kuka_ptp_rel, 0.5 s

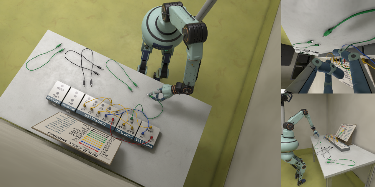R joints -16 39 108 -63 59 82, 457 -51 82, 8 -74 -67, 95 -14 27, 33, tips 0 28 102, 19 12 146, -20 12 147. Torso joints 269. Base. Camera 933 -253 1531, -31 8 -95, -9 99 11

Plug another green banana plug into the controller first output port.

PTP_REL {A1 1.22, A2 0.67, A3 -2.64, A4 5.83, A5 -0.61, A6 15.32}
GRIP(33.7)
